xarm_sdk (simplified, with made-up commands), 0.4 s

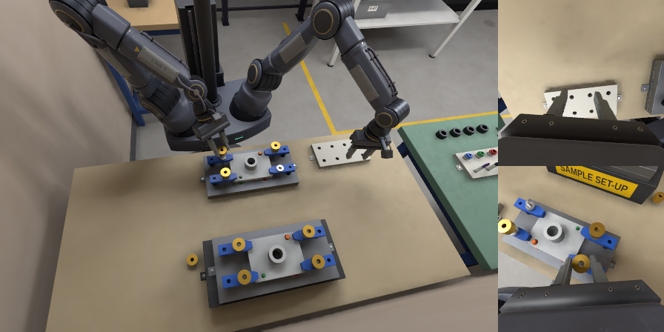R 308 -49 122, 49 19 -85, 37 -93 0, 33. L 471 410 111, 0 0 -100, -35 -94 0, 50. Base. Camera 769 -155 833, -45 21 -87, 34 94 6
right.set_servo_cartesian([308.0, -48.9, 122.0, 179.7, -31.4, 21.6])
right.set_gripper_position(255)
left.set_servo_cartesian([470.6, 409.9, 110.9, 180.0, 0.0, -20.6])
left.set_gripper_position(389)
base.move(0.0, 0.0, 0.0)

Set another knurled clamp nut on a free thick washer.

right.set_servo_cartesian([307.6, -48.9, 112.5, 179.8, -31.4, 21.5])
right.set_gripper_position(0)
left.set_servo_cartesian([470.7, 409.9, 110.9, 180.0, 0.0, -20.6])
base.move(0.1, -0.1, 0.0)
